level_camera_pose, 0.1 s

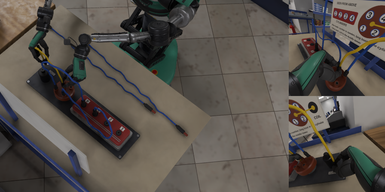R -337 1478 828, 43 60 -67, -85 1 -53, 3, tips 16 36 123, 16 61 125, 7 46 62, -10 43 56, -22 42 50. L -225 1429 686, -66 67 -35, -45 2 89, 3, tips 16 -34 124, 16 -60 126, 7 -45 62, -10 -43 55, -22 -42 50. Base. Camera 1559, 9 91 41, 100 -10 0
R416869457543560433415501447003t500500500i500500500m500500500r500500500l500500500 L444857421434567465455502589003t500500500i500500500m500500500r500500500l500500500 B500500500

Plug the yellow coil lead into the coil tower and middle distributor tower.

R416870457543560433415502447000t501512496i501489497 L444858421434567466455502589000t501479493i504521491
